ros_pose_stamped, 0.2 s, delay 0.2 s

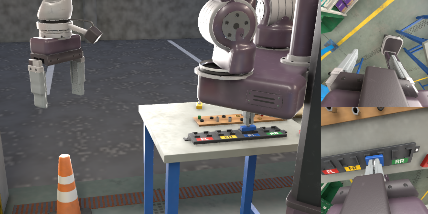R 160 -319 57, -6 2 -100, -68 -73 3, 7. L 323 432 320, 0 0 -100, 0 -100 0, 94. Base. Camera -262 970 562, 50 -80 -33, -85 -53 1
right_pose: {position: {x: 0.1601, y: -0.3190, z: 0.0565}, orientation: {x: 0.929, y: -0.368, z: -0.032, w: 0.003}}
right_gripper: {position: 0.0068}
left_pose: {position: {x: 0.3233, y: 0.4319, z: 0.3203}, orientation: {x: -1.000, y: 0.000, z: 0.001, w: 0.000}}
left_gripper: {position: 0.0940}
base: {forward: 0.0000, left: 0.0000, turn_left: 0.000}

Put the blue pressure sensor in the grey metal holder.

right_pose: {position: {x: 0.1590, y: -0.3193, z: 0.0524}, orientation: {x: 0.930, y: -0.368, z: 0.001, w: 0.006}}
right_gripper: {position: 0.0001}
left_pose: {position: {x: 0.3227, y: 0.4322, z: 0.3203}, orientation: {x: -1.000, y: 0.000, z: 0.000, w: 0.000}}
base: {forward: -0.0001, left: 0.0001, turn_left: 0.000}
